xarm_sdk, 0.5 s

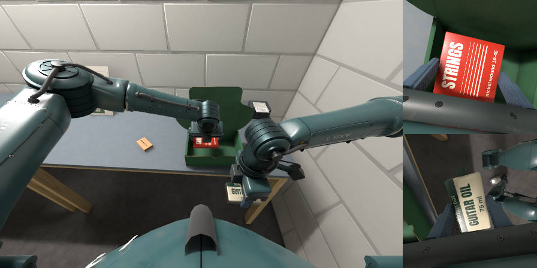R 286 -117 129, -1 0 -100, -100 0 1, 55. L 527 -20 112, 46 0 -89, -1 -100 0, 103. Base. Head 0 42. Camera 113 0 510, 74 0 -67, 0 -100 0
right.set_servo_cartesian([286.0, -117.2, 129.4, 179.6, 0.1, -89.9])
right.set_gripper_position(423)
left.set_servo_cartesian([527.4, -19.7, 111.6, -179.8, -27.6, -0.4])
left.set_gripper_position(796)
base.move(0.0, 0.0, 0.0)
head.move(-0.1, 42.1)

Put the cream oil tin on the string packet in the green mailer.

right.set_servo_cartesian([286.1, -117.5, 129.4, 179.6, 0.1, -89.9])
right.set_gripper_position(394)
left.set_servo_cartesian([548.0, -21.7, 62.4, -179.6, -27.3, 0.1])
left.set_gripper_position(769)
